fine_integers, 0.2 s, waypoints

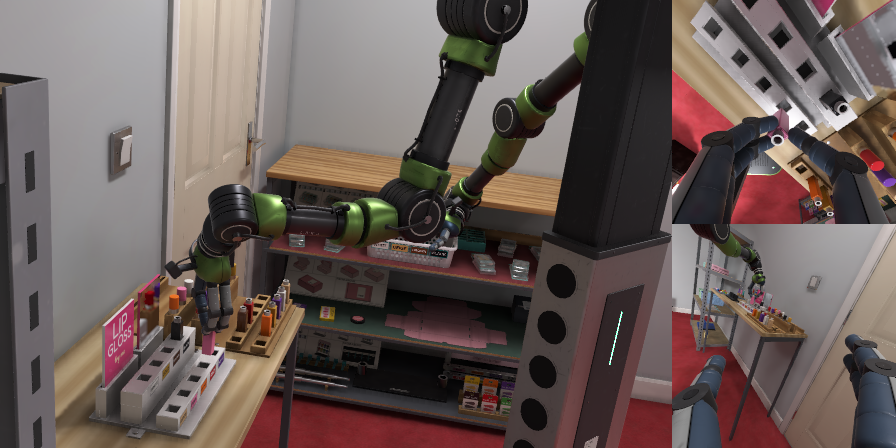R 469 -91 113, -3 100 1, 90 2 43, 126, tips 0 -75 146, 12 74 147, -12 74 147. L 225 649 109, -1 0 -100, 100 -5 -1, 11, tips 0 13 144, 12 -15 146, -12 -15 146. Base. Camera -835 1248 705, 74 -60 -31, -61 -79 10
46919,-9059,11319,-9299,-15222,-15128,12610,0,-7487,14558,1151,7366,14673,-1152,7366,14673,22481,64863,10866,-22753,-21609,127,1082,0,1284,14417,1151,-1465,14614,-1152,-1550,14606,0,0,0

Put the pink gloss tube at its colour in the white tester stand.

46914,-9078,11315,-9286,-15212,-15137,12610,0,-7483,14560,1152,7360,14675,-1151,7360,14675,18687,69535,11380,-22699,-21558,212,0,0,-82,13783,1152,-256,14113,-1151,-442,14100,-4,2,0
